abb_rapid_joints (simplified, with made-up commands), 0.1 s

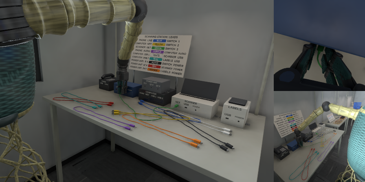R joints 104 3 45 76 -60 -53 54, 822 99 826, 0 1 -100, 6 -100 -1, 23. Torso joints 682. Base. Camera -68 -806 1188, 73 62 -27, 66 -75 4
MoveAbsJ [104.0,2.5,45.0,75.8,-59.8,-52.7,53.7], v10, fine, tool0;
g_MoveTo 23.4;
Set_torso [682.2];
Set_base [0.0,0.0,0.0];

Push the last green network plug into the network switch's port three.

MoveAbsJ [104.0,2.5,45.0,75.8,-59.7,-52.7,53.9], v10, fine, tool0;
g_MoveTo 34.3;
Set_base [-0.1,0.0,0.0];
